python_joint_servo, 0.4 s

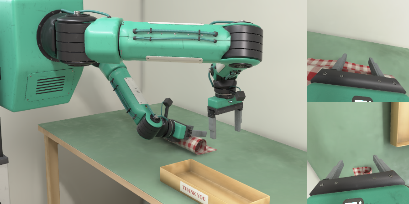R joints 91 48 -110 99 -97 68 -31, 604 -277 110, 7 -1 -100, -99 11 -7, 95. L joints 74 0 -125 83 -6 -79 -55, 654 -93 54, 96 -12 -24, -12 -99 1, 70. Torso joints 750. Base. Camera -565 -1323 611, 62 75 -25, 77 -63 1
right.servo_j([1.581, 0.835, -1.925, 1.726, -1.690, 1.188, -0.536])
right.gripper.move(0.095)
left.servo_j([1.286, -0.004, -2.187, 1.455, -0.102, -1.385, -0.962])
left.gripper.move(0.070)
torso.move(0.750)
base.move(0.000, 0.000, 0.000)

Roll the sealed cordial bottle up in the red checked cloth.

right.servo_j([1.582, 0.836, -1.924, 1.729, -1.691, 1.189, -0.535])
left.servo_j([1.305, 0.007, -2.172, 1.490, -0.092, -1.394, -0.982])
